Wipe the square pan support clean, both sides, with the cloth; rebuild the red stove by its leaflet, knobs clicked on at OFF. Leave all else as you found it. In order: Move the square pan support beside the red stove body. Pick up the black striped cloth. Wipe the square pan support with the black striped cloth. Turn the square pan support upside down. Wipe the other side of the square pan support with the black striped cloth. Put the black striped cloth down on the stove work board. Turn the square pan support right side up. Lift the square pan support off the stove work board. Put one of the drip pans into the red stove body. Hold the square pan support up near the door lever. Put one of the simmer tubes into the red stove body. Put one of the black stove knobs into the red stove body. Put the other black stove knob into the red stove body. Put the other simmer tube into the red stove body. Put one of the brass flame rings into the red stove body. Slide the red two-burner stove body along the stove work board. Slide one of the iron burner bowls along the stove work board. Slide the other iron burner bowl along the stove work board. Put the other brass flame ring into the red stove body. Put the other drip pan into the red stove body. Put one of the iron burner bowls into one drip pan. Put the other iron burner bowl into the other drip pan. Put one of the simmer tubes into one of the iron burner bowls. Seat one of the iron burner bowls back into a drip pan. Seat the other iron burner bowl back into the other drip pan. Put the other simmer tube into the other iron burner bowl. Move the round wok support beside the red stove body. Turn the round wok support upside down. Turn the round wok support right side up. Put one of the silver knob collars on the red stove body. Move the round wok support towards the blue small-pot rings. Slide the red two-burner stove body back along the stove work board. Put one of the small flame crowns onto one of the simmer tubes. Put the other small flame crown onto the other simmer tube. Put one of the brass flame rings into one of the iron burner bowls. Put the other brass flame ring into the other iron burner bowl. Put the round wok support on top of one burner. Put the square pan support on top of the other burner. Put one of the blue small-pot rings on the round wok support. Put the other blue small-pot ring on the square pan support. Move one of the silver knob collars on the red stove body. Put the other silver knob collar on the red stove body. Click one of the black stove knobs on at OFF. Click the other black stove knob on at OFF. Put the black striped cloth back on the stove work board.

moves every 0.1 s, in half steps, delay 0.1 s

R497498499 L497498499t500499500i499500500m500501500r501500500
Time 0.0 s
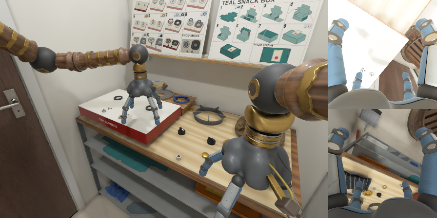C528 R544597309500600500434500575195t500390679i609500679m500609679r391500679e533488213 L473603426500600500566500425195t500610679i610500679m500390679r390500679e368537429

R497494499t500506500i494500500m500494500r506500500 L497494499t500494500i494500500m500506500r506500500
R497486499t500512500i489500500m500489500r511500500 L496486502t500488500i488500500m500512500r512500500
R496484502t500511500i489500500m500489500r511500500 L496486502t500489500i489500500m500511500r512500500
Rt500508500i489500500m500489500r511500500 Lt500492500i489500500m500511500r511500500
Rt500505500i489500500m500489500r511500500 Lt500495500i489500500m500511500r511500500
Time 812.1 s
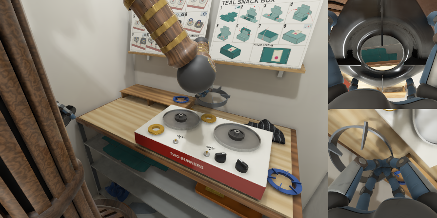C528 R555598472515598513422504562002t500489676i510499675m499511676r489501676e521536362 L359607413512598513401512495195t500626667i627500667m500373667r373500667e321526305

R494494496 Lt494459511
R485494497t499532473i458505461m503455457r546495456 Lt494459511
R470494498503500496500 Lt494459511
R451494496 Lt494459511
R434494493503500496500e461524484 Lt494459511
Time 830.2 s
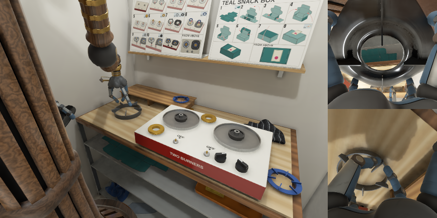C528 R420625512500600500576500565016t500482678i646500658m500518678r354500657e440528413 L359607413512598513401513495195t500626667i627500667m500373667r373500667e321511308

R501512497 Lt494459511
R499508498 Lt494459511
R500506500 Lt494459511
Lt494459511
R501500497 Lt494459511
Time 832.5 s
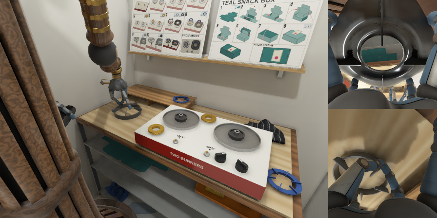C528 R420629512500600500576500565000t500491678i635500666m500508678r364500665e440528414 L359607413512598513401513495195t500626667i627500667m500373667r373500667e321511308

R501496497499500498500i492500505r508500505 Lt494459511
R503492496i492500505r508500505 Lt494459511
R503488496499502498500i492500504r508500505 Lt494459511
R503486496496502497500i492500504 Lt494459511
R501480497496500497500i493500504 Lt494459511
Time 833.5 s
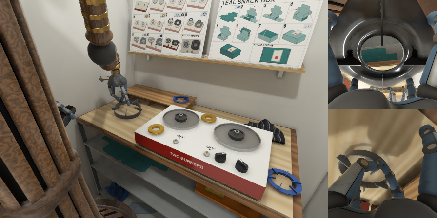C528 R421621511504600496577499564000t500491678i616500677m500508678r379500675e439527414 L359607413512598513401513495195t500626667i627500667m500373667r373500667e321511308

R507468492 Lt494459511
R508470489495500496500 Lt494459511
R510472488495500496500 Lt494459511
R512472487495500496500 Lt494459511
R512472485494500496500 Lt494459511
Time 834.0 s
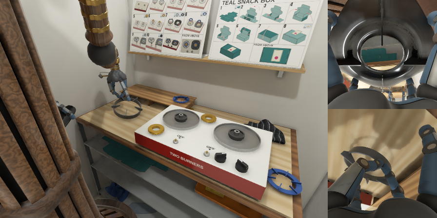C528 R423614509508599491577499564000t500491678i616500677m500508678r379500675e439528414 L359607413512598513401513495195t500626667i627500667m500373667r373500667e321511308

R511472486494500496500 Lt494459511
R510474488495500496500 Lt494459511
R508478489496500497500 Lt494459511
R507484492496500497500 Lt494459511
R506488495 Lt494459511
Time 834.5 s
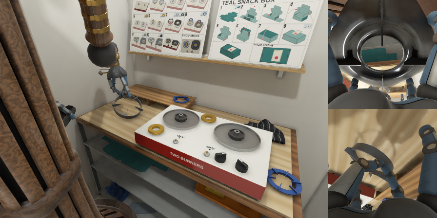C528 R426607505511599488577500564000t500491678i616500677m500508678r379500675e440528413 L359607413512598513401513495195t500626667i627500667m500373667r373500667e321511308

R503492496 Lt494459511
Lt494459511
Lt494459511
Lt494459511
Lt494459511
R503494496 Lt494459511
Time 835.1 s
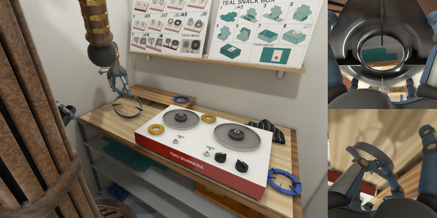C528 R426606505512598487577500564000t500491678i616500677m500508678r379500675e440528413 L359607413512598513401513495195t500626667i627500667m500373667r373500667e321511308

R503490496499500498500 Lt494459511
R504482495496500497500 Lt494459511
R505474493496500497500 Lt494459511
R505470493496500497500 Lt494459511
R505470493494500496500 Lt494459511
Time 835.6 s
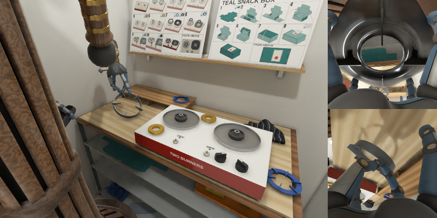C528 R427602504513598485577499564000t500491678i616500677m500508678r379500675e440528413 L359607413512598513401513495195t500626667i627500667m500373667r373500667e321511308

R504468494494500496500m499482489 Lt494459511
R504466495495500496500 Lt494459511
R503466496496500497500 Lt494459511
R499466498496500497500 Lt494459511
R498468501 Lt494459511
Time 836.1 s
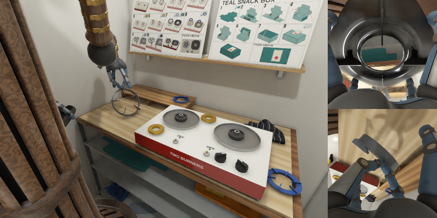C528 R428594503516597481577500564000t500491678i616500677m500508678r379500675e439528414 L359607413512598513401513495195t500626667i627500667m500373667r373500667e321511308

R498470501 Lt494459511
R498474501 Lt494459511
R498482501497500499500 Lt494459511
R500488500500500500500 Lt494459511
R500494500504500503500 Lt494459511
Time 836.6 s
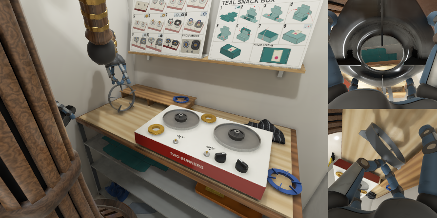C528 R427588504517597480577500564000t500491678i616500677m500508678r379500675e439526416 L359607413512598513401513495195t500626667i627500667m500373667r373500667e321511308

R498496501507500505500 Lt494459511
R496494505512500510500 Lt494459511
R494496505516500514500 Lt494459511
R494498505517500516500 Lt494459511
R495496507520500517500 Lt494459511
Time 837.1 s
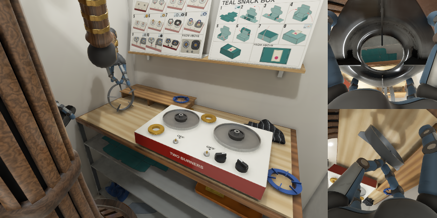C528 R426588506508599490577500564000t500491678i616500677m500508678r379500675e440529412 L359607413512598513401513495195t500626667i627500667m500373667r373500667e321511308

R493496508521500519500 Lt494459511
R492496506521500519500 Lt494459511
R493496508523500518500 Lt494459511
R493498508523500518500 Lt494459511
R493498508521500519500 Lt494459511
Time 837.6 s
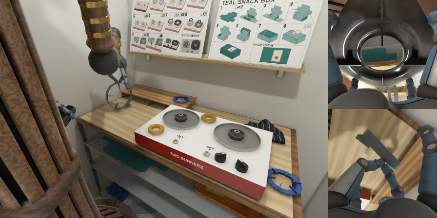C528 R423588509492599509577500564000t500491678i616500677m499508678r379500676e444533402 L359607413512598513401513495195t500626667i627500667m500373667r373500667e321511308

R493498508520500517500 Lt494459511
R492498506520500517500 Lt494459511
R492496506520500517500 Lt494459511
R496496505519500515500m501481487 Lt494459511
R497496504513500512500 Lt494459511
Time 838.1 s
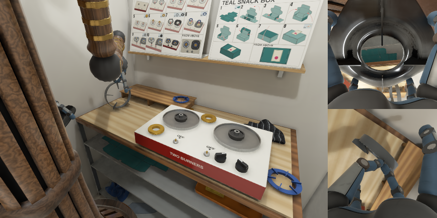C528 R420588512477594527576500564000t500491678i616500677m499508678r379500676e448536392 L359607413512598513401513495195t500626667i627500667m500373667r373500667e321511308

R498496501508500507500 Lt494459511
R497498499 Lt494459511
R499498498503500501500 Lt494459511
Lt494459511
Lt494459511
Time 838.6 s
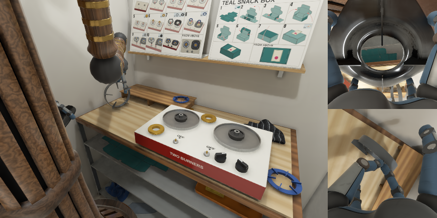C528 R419588513473591532576500564000t500491678i616500677m499508678r379500676e450537388 L359607413512598513401513495195t500626667i627500667m500373667r373500667e321511308

Lt494459511
R503498496 Lt494459511
Lt494459511
R502502495501500502500 Lt494459511
R503504492 Lt494459511
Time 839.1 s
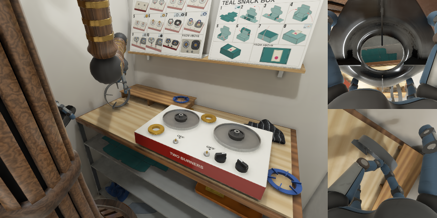C528 R419589513473591532576500564000t500491678i616500677m499508678r379500676e450537388 L359607413512598513401513495195t500626667i627500667m500373667r373500667e321511308

R509504487m503482488 Lt494459511
R514504484 Lt494459511
R518506477 Lt494459511
R520506474 Lt494459511
R520506474 Lt494459511
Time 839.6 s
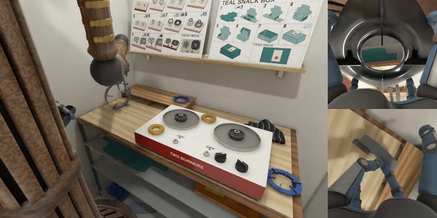C528 R422590509473591532576500564000t500491678i616500677m499508678r379500676e451538384 L359607413512598513401513495195t500626667i627500667m500373667r373500667e321511308

R522508473 Lt494459511
R522510473 Lt494459511
R522510473500500500500 Lt494459511
R522512473 Lt494459511
R523514475 Lt494459511
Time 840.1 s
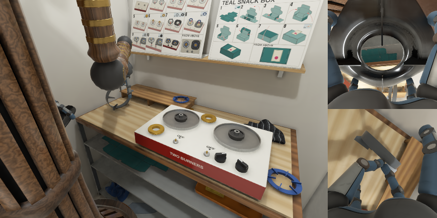C528 R428592503472590533576500565000t500491678i616500677m500508678r379500676e454539377 L359607413512598513401513495195t500626667i627500667m500373667r373500667e321511308

R523516475497500499500 Lt494459511
R521516476496500497500 Lt494459511
R519516477495500496500 Lt494459511
R517516476495500494500 Lt494459511
R517516476492500493500m500481488 Lt494459511
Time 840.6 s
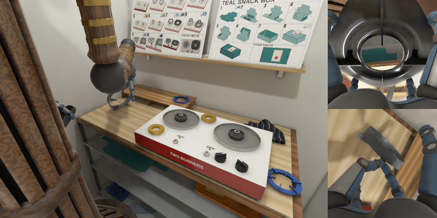C528 R434595496474592531576500565000t500491678i616500677m501508678r379500676e456539372 L359607413512598513401512495195t500626667i627500667m500373667r373500667e321511308

R517518476492500493500 Lt494459511
R518520477493500495500 Lt494459511
R518520477493500495500 Lt494459511
R518520477492500493500 Lt494459511
R518520477492500493500 Lt494459511
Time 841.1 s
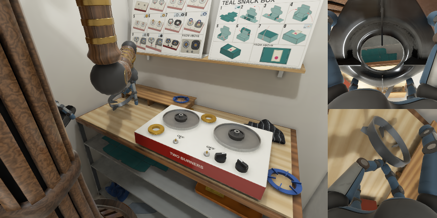C528 R439600490479595525576500565000t500491678i616500677m501508678r379500676e457539369 L359607413512598513401512495195t500626667i627500667m500373667r373500667e321511308

R516520478493500495500 Lt494459511
R515520481495500494500 Lt494459511
R515520481495500494500m499482488 Lt494459511
R513522482493500495500 Lt494459511
R513524482493500495500 Lt494459511
